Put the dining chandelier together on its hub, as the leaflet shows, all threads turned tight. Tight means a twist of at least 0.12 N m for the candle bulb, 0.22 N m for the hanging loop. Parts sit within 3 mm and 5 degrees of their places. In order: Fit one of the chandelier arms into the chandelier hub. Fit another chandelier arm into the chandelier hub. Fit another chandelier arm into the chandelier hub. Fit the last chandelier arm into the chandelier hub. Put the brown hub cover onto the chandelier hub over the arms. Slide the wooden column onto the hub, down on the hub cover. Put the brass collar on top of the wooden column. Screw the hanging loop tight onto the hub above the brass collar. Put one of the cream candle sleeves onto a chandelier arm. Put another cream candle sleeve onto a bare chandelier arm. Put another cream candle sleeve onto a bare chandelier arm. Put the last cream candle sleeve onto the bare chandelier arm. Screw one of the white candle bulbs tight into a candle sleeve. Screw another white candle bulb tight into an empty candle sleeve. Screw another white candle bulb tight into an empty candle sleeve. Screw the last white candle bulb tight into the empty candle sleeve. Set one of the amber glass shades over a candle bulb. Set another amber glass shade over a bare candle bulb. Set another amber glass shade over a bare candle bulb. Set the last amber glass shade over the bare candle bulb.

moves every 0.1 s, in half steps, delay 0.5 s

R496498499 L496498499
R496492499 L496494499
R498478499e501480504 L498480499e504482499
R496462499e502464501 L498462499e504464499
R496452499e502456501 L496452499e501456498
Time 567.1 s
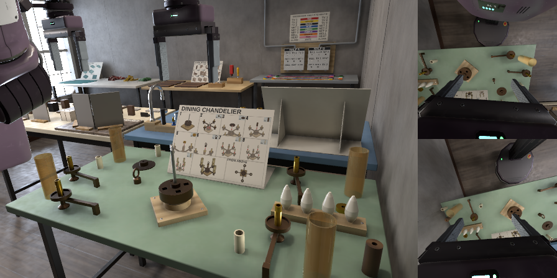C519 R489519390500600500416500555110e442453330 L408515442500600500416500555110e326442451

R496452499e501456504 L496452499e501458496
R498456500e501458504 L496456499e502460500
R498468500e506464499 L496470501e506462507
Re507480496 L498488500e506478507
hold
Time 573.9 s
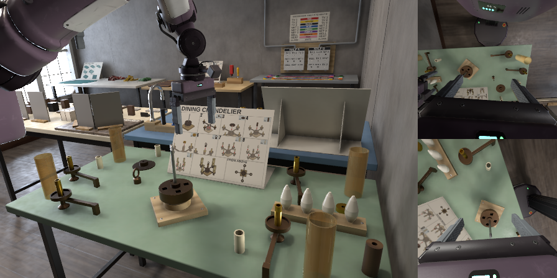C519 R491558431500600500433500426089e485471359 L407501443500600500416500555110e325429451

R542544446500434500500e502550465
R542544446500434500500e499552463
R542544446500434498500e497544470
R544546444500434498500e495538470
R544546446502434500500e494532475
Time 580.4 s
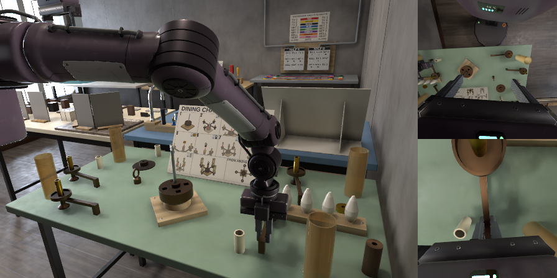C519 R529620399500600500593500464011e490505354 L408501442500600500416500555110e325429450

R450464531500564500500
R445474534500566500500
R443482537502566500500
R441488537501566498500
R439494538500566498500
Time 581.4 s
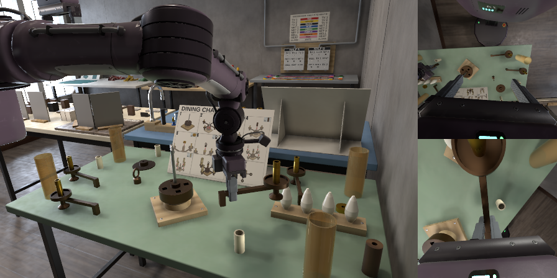C519 R506599415501600500499500400011e489502348 L408501442500600500416500555110e325429450

R441496537500566500500
R443496537500566498500
R441496537500564498500
R444502532498558500500
R450512531498548500500
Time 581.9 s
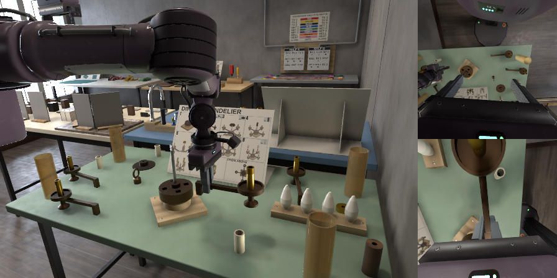C519 R490599425501600500441500419011e490503356 L408501442500600500416500555110e325429450

R462518522500534500500
R478518510500520498500
R492514502
R496512501500502500500
R496508499
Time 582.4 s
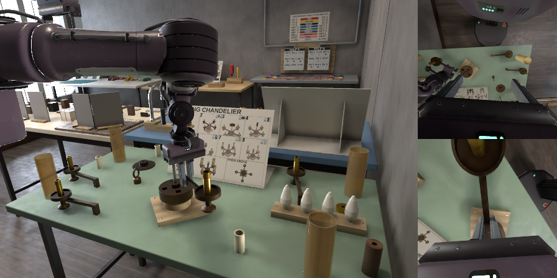C519 R477600434500600499410500457011e491506368 L408501443500600500416500555110e325429450

hold
hold
hold
R494490510507502502500
R490486519513502503500
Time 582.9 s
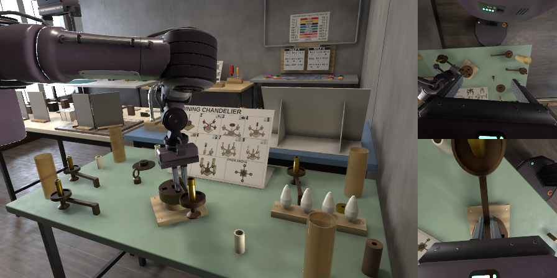C519 R474605436500600499406500466011e490508370 L408501442500600500416500555110e325429450

R490488517509500502500
R493490512502500501500e501492506
R494494508
R496496501
hold
hold
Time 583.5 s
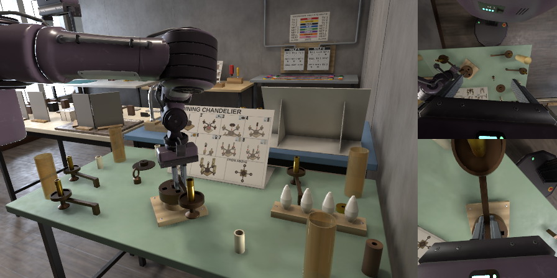C519 R473603438499600505406501466011e491508368 L408501442500600500416500555110e325429450

hold
hold
R498500499
R498504499502498500500
R498508499
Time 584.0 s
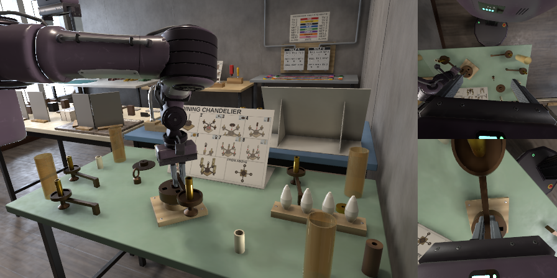C519 R472603440498600506406500466011e491507369 L408501442500600500416500555110e325429450

R498508499
R498506499
R496506499
R496506499
R498506499
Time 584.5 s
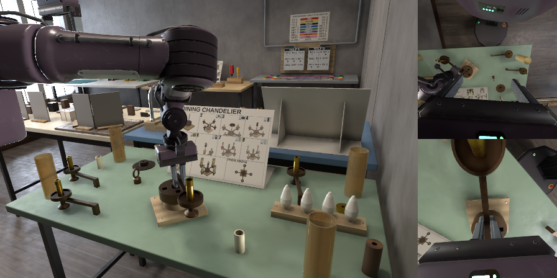C519 R473604439498600507406500466011e491507368 L408501443500600500416500555110e325429450

R498504499
hold
hold
R498508499
R498518499
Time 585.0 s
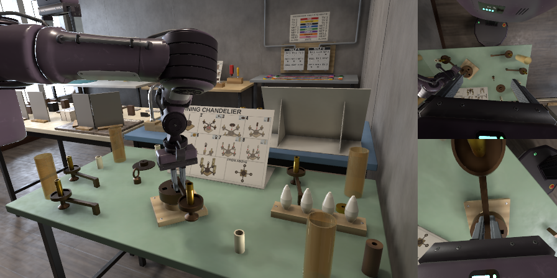C519 R472606439498600507406500466011e490508369 L408501442500600500416500555110e325429450

R498518499500500498500
R498514499
R498514500
R496516501
R497512503
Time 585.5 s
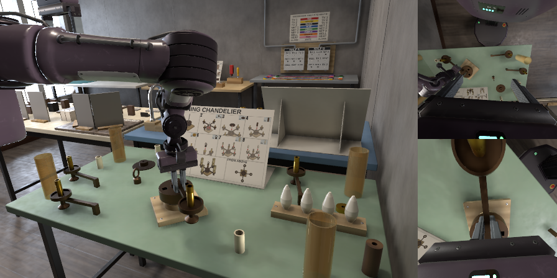C519 R472609439498600507406500466012e490509369 L408501442500600500416500555110e325429450

hold
hold
hold
R496492501473500490500
R496484499446502482500e477488648
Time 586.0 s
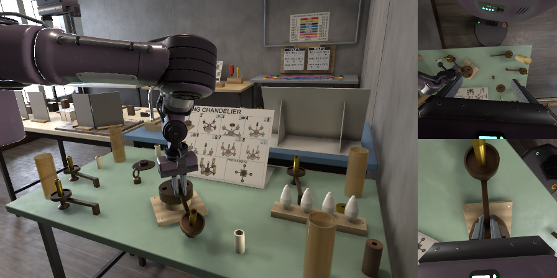C519 R473611439498600507406501466012e490511369 L408501442500600500416500555110e325429450

R496478501439502478500e458474671
R496478501443500479500e437458662
R496478509445500478500e427466662
Re439488622
R491496531
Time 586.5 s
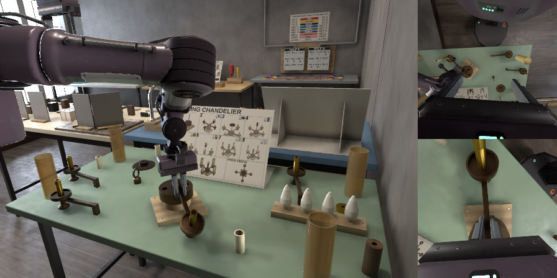C519 R473610438504599488406500466012e488510384 L408501442500600500416499555110e325429450

hold
hold
R489498505491500506500 B500500500
R509500512498498492500
hold
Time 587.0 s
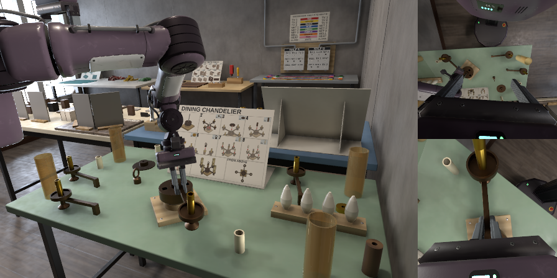C519 R474607433510595471405500469012e484502397 L408501440500600501417499555110e325429451

hold
hold
R495494505
R497496503
R498492499
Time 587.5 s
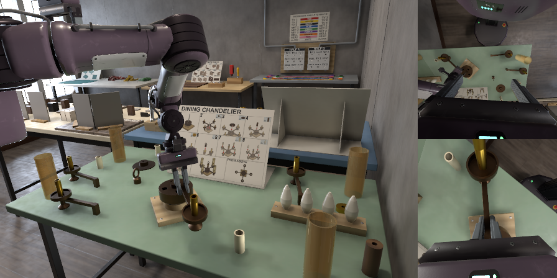C519 R476608435512596476406504467012e486501394 L408501443500600500416500555110e325429451

R501484489e498480507
R510478483e500470498
R526474481496496499500e505476486
R545480491493490498500e500488500
R567494514491484496500e490496525
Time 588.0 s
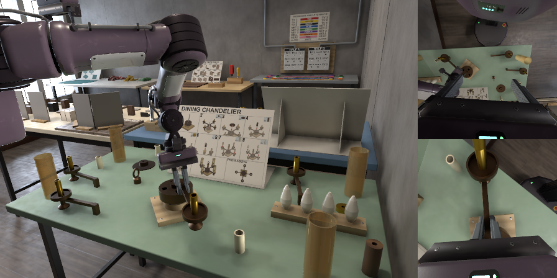C519 R476607434513595473405504468012e485501395 L408501442500600500416500555110e325429450

R580508534489480497500e479508548
R585518543486478495500e472520562
R580528540486478495500e462532571
R565546531488478495500e460552565
R548558521490478492500
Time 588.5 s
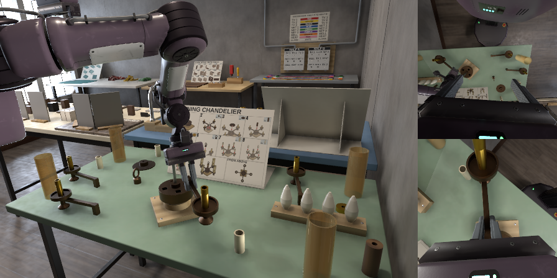C519 R487603433516594469408503461012e485496395 L408501441500600500417500555110e326429450

R530562511492482494500
R514554505493488496500
R502536500495492497500
R498520499
R498512499
